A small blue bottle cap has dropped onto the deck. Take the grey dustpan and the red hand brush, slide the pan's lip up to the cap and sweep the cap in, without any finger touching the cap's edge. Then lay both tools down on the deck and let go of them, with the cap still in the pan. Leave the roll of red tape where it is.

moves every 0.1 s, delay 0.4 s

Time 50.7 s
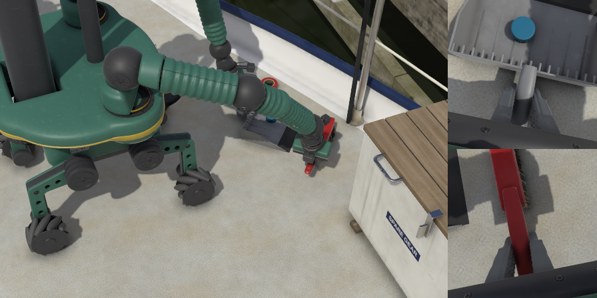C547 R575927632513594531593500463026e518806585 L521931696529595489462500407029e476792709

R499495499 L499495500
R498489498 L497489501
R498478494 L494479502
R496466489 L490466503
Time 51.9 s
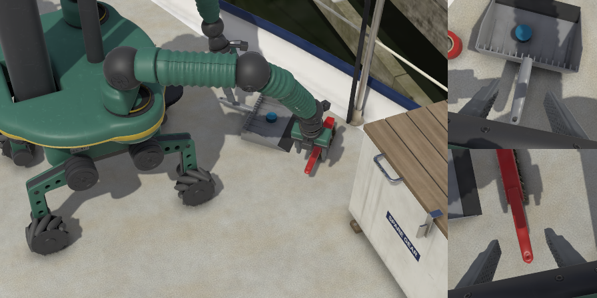C547 R572904624513595529592499462070e519781577 L514908698529595490462501407070e472768711

hold
hold
hold
hold
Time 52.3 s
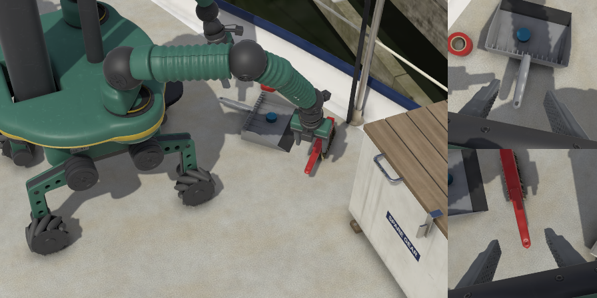C547 R570892620513595529592499462070e516770573 L511896700528595489462501407070e467757713

hold
L499499500
hold
hold
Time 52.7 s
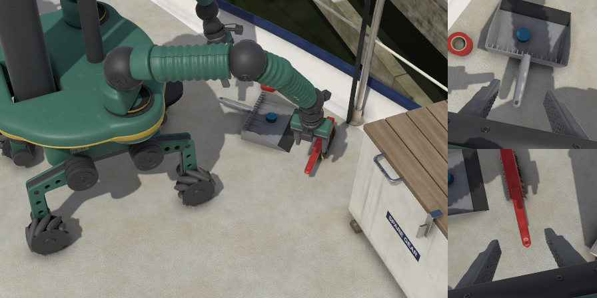C547 R570892620512595529592500462070e516770573 L511895700528595489462501407070e466756713

hold
hold
hold
hold
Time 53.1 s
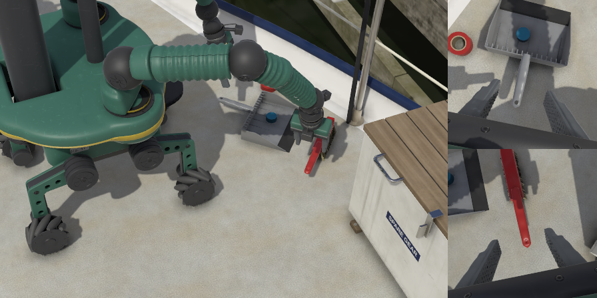C547 R570892620512595529592500462070e516770573 L511896700528595489462501407070e466756713

done
